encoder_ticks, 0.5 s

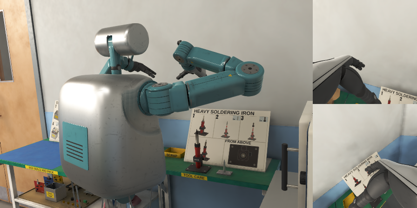R joints 103 41 -61 136 -111 94 -29, 417 -61 456, 31 77 -56, 80 -53 -28, 96, tips 15 -12 123, 21 106 124, 4 106 125. L joints 70 56 -22 140 55 -102 118, 456 232 473, 57 -58 -58, -72 -70 -1, 96, tips 15 12 123, 21 -106 124, 4 -106 125. Torso joints 356. Base. Camera -626 -941 586, 67 72 -17, 72 -69 -7
3215,2515,1358,3600,783,3114,1723,96,15,-12,123,21,106,124,4,106,125,2847,2680,1793,3639,2673,883,3392,96,15,12,123,21,-106,124,4,-106,125,356,0,0,2048

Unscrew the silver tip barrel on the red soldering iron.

3206,2487,1426,3614,797,3178,1728,96,15,-12,123,21,106,124,4,106,125,2856,2622,1862,3653,2677,799,3366,96,15,12,123,21,-106,124,4,-106,125,317,0,0,2048
